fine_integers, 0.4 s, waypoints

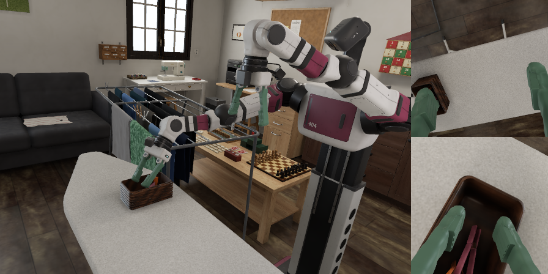R 719 -259 954, 63 14 -76, 22 -97 0, 34. L 527 -14 1218, 0 0 -100, 0 100 0, 100. Camera 1081 482 1413, -60 -72 -34, -79 61 8
71874,-25937,95355,-28620,-3230,-10452,3422,52695,-1390,121830,-5,-31414,-9,10000

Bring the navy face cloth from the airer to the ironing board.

71739,-25961,95748,-28636,-3226,-10440,3422,53017,-1288,121453,267,-31363,353,10000
